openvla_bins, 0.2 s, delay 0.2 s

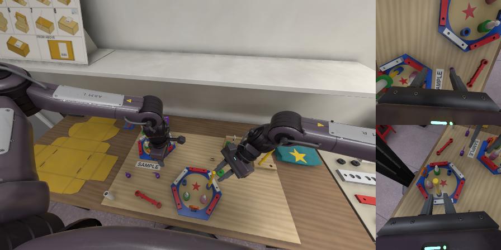R 120 193 486, -53 71 46, -36 -68 64, 24. L -109 150 575, 0 69 73, -16 72 -68, 58. Base. Camera 621, 0 -69 -73

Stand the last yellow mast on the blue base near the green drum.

159 124 131 127 139 140 75 128 128 128 128 128 128 134 128 128 128
